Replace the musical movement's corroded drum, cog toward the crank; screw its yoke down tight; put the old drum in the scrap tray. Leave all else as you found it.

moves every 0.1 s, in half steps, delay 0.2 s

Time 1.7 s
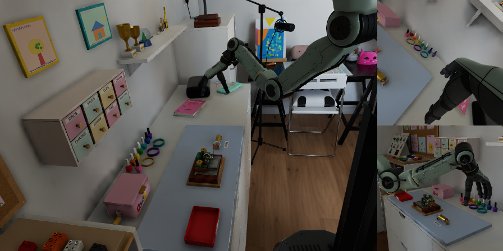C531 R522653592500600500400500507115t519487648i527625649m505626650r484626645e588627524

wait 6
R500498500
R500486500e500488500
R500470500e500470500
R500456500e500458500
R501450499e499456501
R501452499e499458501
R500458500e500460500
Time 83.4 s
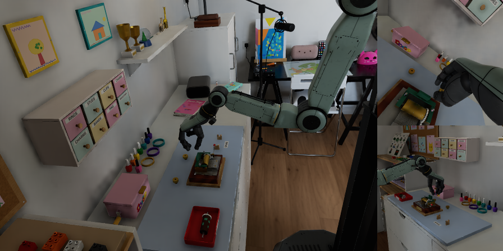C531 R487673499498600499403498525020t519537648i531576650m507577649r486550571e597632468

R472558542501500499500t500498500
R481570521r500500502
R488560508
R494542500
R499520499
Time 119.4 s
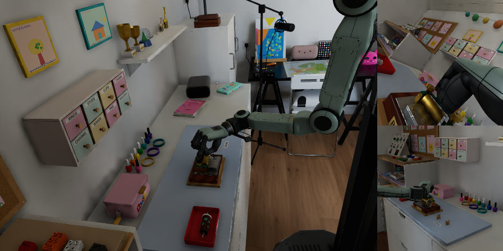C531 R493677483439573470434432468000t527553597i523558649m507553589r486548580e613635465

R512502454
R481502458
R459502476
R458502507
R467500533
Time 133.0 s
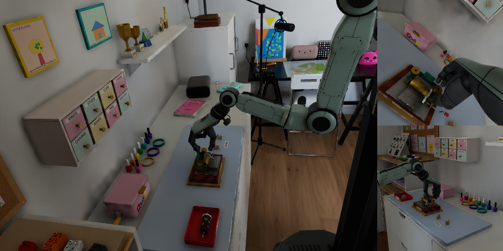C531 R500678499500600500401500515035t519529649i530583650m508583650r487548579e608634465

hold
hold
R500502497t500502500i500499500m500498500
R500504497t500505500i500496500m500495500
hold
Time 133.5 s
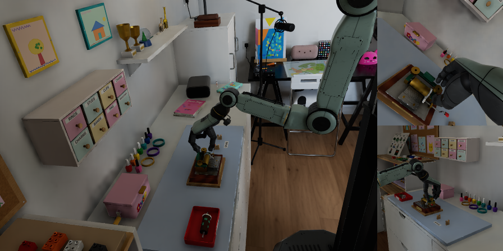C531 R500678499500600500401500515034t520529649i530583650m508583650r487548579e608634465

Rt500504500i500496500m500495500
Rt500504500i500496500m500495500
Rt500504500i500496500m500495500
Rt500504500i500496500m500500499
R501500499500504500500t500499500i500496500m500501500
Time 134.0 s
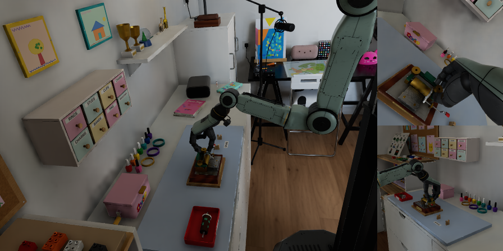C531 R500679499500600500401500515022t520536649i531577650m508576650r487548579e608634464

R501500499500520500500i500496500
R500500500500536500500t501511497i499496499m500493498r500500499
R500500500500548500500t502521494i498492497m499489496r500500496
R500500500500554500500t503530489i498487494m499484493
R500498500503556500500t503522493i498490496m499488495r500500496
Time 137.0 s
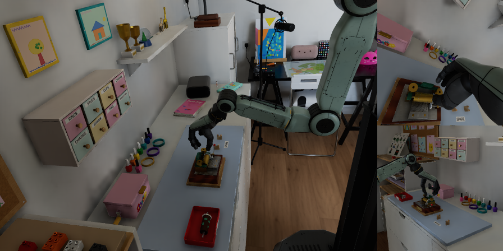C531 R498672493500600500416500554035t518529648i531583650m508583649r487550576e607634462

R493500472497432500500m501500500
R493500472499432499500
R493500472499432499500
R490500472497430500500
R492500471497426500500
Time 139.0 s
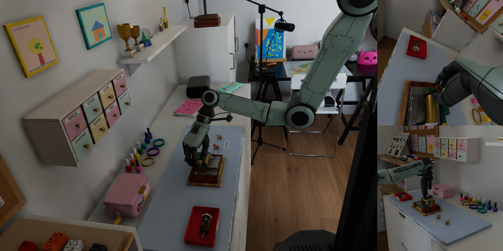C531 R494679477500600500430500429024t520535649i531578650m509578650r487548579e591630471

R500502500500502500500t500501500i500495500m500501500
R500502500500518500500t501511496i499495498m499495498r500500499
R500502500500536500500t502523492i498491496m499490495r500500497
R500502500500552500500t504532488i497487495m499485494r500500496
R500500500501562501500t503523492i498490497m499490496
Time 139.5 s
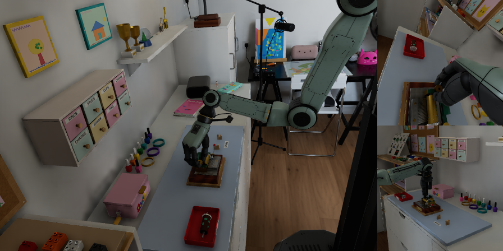C531 R494679477500600500423500436018t519538649i531574650m508576650r487548579e592631470

R499500499501564501500t503523492i498489497r500500497
R499500499501564501500t503527490i498486495m500488495r500500497
R499500499501560501500t503529489r500500497
R499500499500558500500m500487495r500501497
R499498499500552500500r500501497
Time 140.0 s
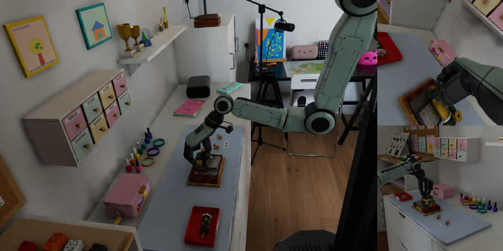C531 R494679477500600500401500483016t520539648i531574650m507575649r487549574e605634464

R500498500501542501500r500501497
R500498500501530501500
R499498501500514500500r500501498
hold
hold
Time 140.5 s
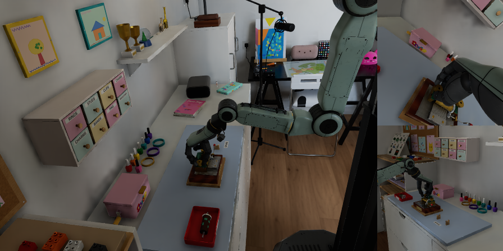C531 R494679477500600500404500528016t519539648i532573650m508575649r487550569e609635461

R500500500t502516495i498492498m500493497
R500500500500498500500t500502500i500499500m500499500r500500501
Rt500499500i500501500m500501500
hold
R500498500t500500499i500501499m500501499
R500498500500498500500i500501500m500501500
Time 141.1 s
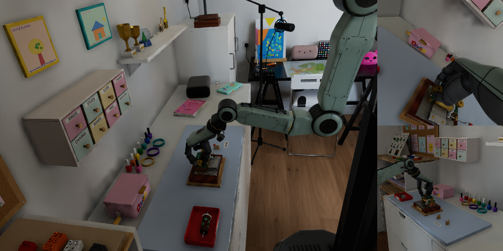C531 R494679477500600500404500528018t519538649i532574650m508575650r487551568e609634461

R500498500500484500500t500496500i500504500m500504500
R500498500500468500500t500492500i499507500m500507500r500498505
R500498500500456500500i499506500r500499506
R500500503500448500500t500496500m500503500r500499507
R500500503499444499500r500499506
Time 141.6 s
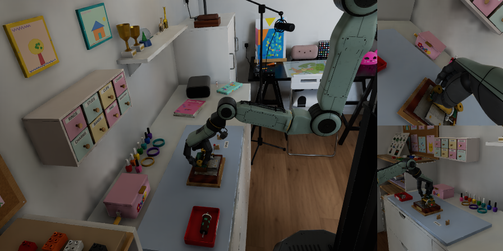C531 R494679477500600500401500511031t519531649i531581650m508582649r487549572e608634461

R500500500499440499500
R500498500500438500500
R501500501500436500500r500500501
R500500500499434499500
R499498501499446499500
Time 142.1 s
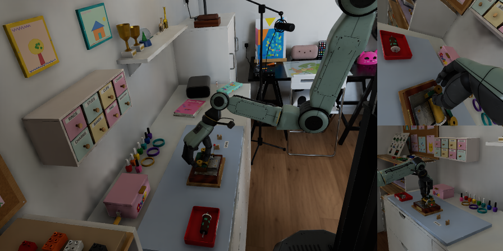C531 R494678477500600501410500456035t519529649i531582650m508583649r487548579e601633466

R499498501499464499500
R500500500499480499500
hold
hold
R503504500t500501500m500499500
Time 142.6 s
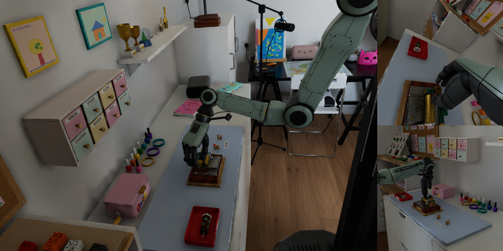C531 R494678477500600500433499426035t519529649i531582650m508583649r487548579e590630471

R503508500t500505500i500496500m500496500
hold
Rt500504500i500496500m500496500
Rt500504500i500496500m500496500
Rt500504500i500496500m500496500
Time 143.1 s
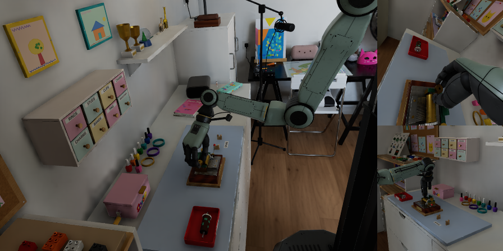C531 R494679477500600500433500426027t519533649i531579650m508580649r487548579e590630471

Rt500504500i500496500m500496500
R499500499500504500500t500504500i500496500m500501500
R500502500500518500500t500505500i499500500
R501502499500536500500t500505499i499498500m500497499
R501502499501554501500t502516495i499493498m500491497r500501497
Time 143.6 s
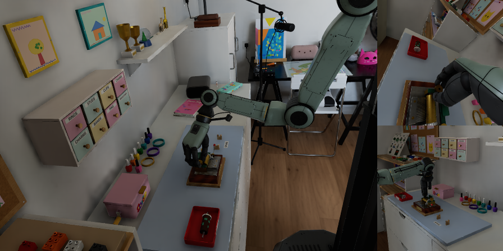C531 R494679477500600500430500428020t519536649i531574650m508577650r487548579e590630471

R499502499501566501500t504526490i498486495m499485494r500500496
R500500500500566500500t504528489i498485495m499485494
R500500500501562501500t504529489i498485495m499485494r500500497
R500500500501560501500t504528489r500500497
R500500500501558501500r500500497
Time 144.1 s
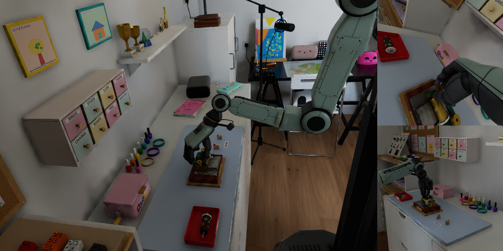C531 R494679477501600500405500469016t519540648i531573650m507576649r487548576e602633465

R500500500501554501500r500501497
R500498500501544501500i496486495r500501497
R500498500500532500500
R499498501500518500500r500501497
hold
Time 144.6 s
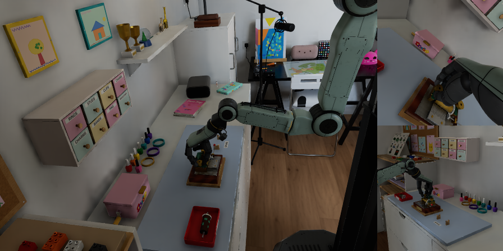C531 R494679477500600500403500524015t519540648i532573650m507575649r487549571e609635461

hold
Rt504525491i497486495m500487495r500501499
R500500503500498500500t502511497i499494498m500494498
Rt500499500i500501500m500500499r500500501
Rm500501500r500499501
R500498500m500501500
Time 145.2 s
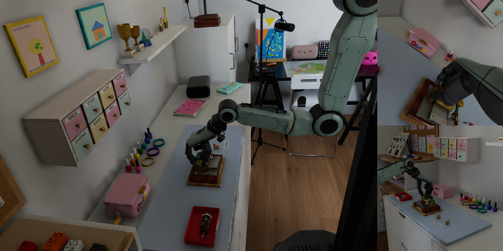C531 R494679477500600500404499528016t519539648i531574650m507575650r487551568e609635461

R500498500499496499500t500500499i499500500m500501500
R500498500500480500500t500499500i500501500m500502500
R501498501500464500500t500494500i500506500m500506500r500500502
R501498501500452500500t500491500i500509499m501508500r500499506
R499498501500446500500t500493500i499506499m501505500r500499507
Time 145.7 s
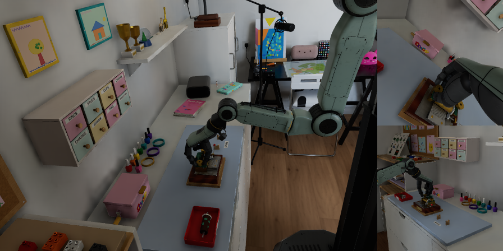C531 R494679477500600500402500517022t519537648i531576650m507578650r487550569e609635461

R499498501499444499500t500497500i499502500m501501500r500499507
R500500500499440499500m500498500r500499505
R500500500500436500500
R501498501500444500500m500499500r500500502
R501498501499456499500
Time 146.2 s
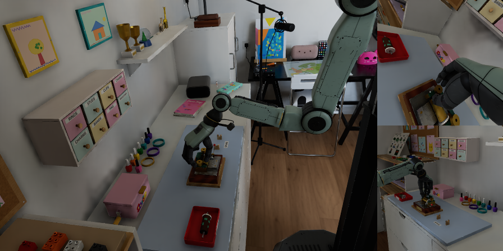C531 R494679477500600500407500464035t519529648i530583650m508583650r487548578e603634465

R500500500499472499500
R499500501
hold
R500498500500500500500
hold
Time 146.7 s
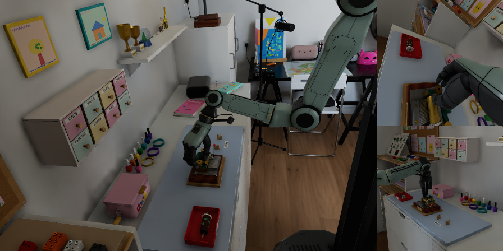C531 R494678477500600500421500439034t519529648i530583650m508582650r487548580e595632469

Rt501499500
R500502500t501503500i500497500m500497500
R499506501t500504500i500495500m500495500
hold
Rt500503500i500495500m500495500
Rt500503500i500495500m500495500
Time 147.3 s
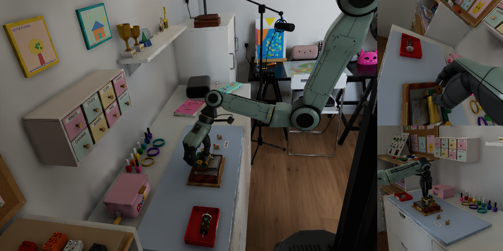C531 R494679477500600500421500439030t520531648i530580650m508580650r487548580e595632469

Rt500503500i500495500m500495500
Rt500503500i501500500m500501500
Rt500504501i500501500
R501500501500510500500t500499500i500498499m500498499
R500500500500524500500t501510497i499492498m500492498r500500498
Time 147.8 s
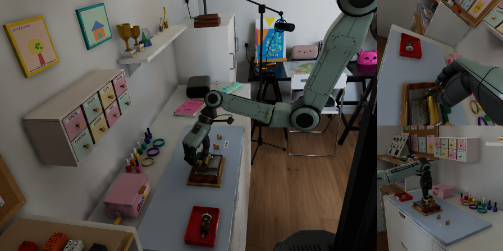C531 R494679477500600500421500439021t520535648i531575650m508575650r487548580e595631469

R500500497500540500500t502520493i498487496m500487495r500500496
R501502499500552500500
R501500499500558500500t503521492i498489496m499489495r500500496
R501500499501560501500t504524492i498488496m499487495r500500497
R501500499501558501500t504526490i498486495m499486494r500500497
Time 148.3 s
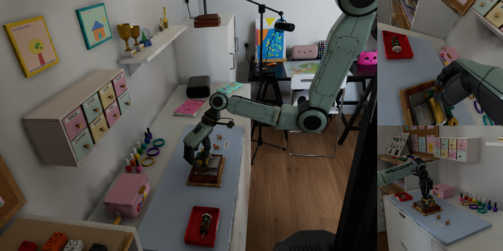C531 R494679477500600500407500464016t519538648i531573649m508574649r487548576e601633466

R501498499500556500500r500501497
R500500500500550500500t505526490r500501497
R500500500503540500500r500501497
R501498501503526500500
R501498501500512500500t509526491m499485493r500501498
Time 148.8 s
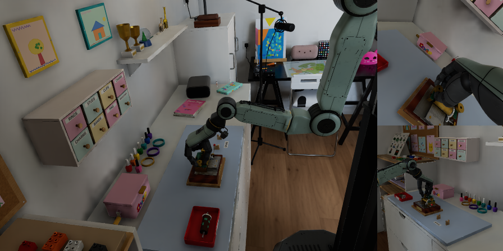C531 R494679477500600499401500517015t517539648i532571649m508574650r487549571e608634461

hold
Ri496488496m499484493r500501498
hold
Rt506515496i498493498m500491497r500501500
R500498500500500500500t500501500i500499500m500499500r500500501
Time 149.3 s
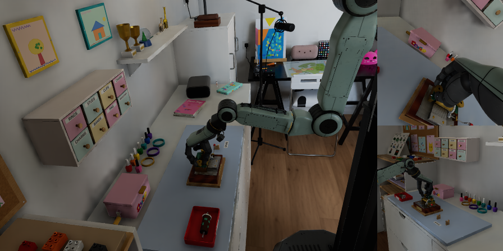C531 R494679477500600500404500528015t516539647i532572649m508574650r487551568e609635461

Rt500499500i501500500m500501500
hold
Rt501500499i500500499m500501499
Rt501499499i500501499
R501488501t500496500i500504500m500504500
R503468506500498500500t502492501i500509500m500508500r500498505
R507462525500496500500t503494501i498510500m500507500r500498507
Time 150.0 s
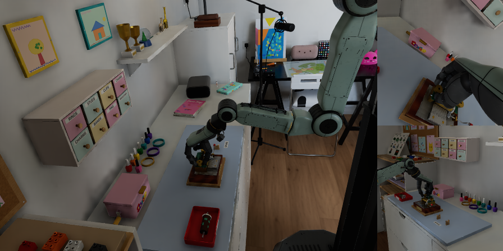C531 R494679477500600500404500528020t515537647i533574649m508576650r487551568e609634461

R515476560501490499500i498505500m500503500r500498508
R522492585500486497500r500499506
R522504591499486499500r500500504
R520518573500488500500t501500500
R511532535
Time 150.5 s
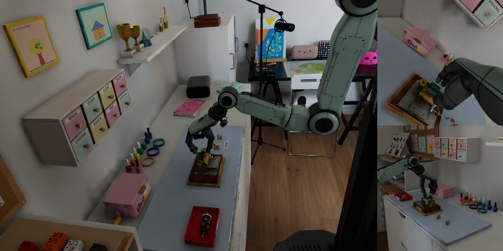C531 R497672489500600500402500521034t518530648i531583649m508583650r487548577e608634463

R503530508
R501516499
hold
hold
hold
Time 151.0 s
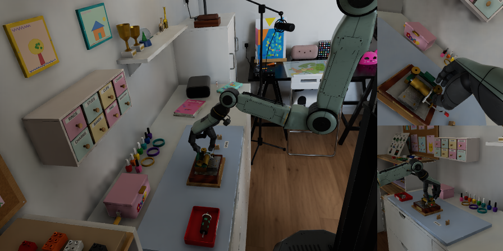C531 R500678499500600500401500516034t519530648i531583650m508583650r487549579e608634464

R499502501t500501500i500498500m500497500
R497506500t500503500i500496500m500495500
R499504499m500495500
Rt500503500i500496500m500495500
Ri500496500m500495500
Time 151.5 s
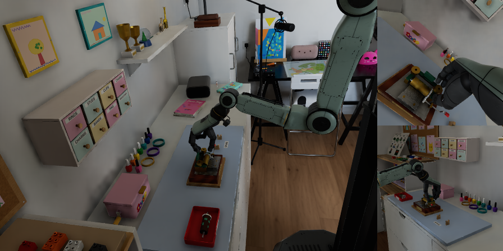C531 R500679499500600500401500516029t519531648i531580650m508580650r487549579e608634464

Rt500503500m500495500
Rt500503501i500496501m500495500
R500500500500504500500i500496501m500500499
R500500500500518500500t500504500i500495500m500501499
R501500499500532500500t500505499m500496499
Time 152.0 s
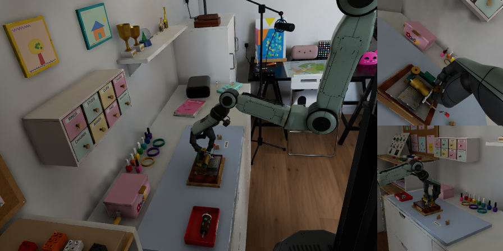C531 R499679499500600500401500517020t519535649i531575650m508574650r487549579e608634464

R501500499500544500500t502515496i498493497m500490497r500500498
R500500500500552500500t503524492i497487495m499486495r500500496
R500500500501556501500t505529489i497485494m499484493
R501500499501558501500r500500497
R500498500500554500500t505521493i498489496m500488495r500500497
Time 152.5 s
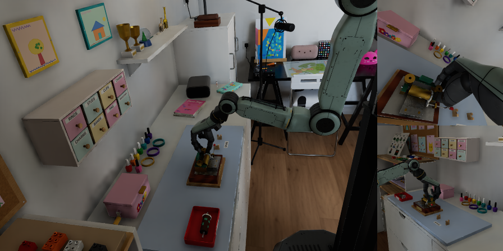C531 R499679499500600499412500547016t518538648i531572650m508574650r487549577e609635463

R500498500500544500500t507521493m500487494r500500497
R500498500501530499500t509524492i497487496m499485494r500500497
Rt512527490i497486495m499484493r500501497
Rr500501497
Rt514527490r500501497
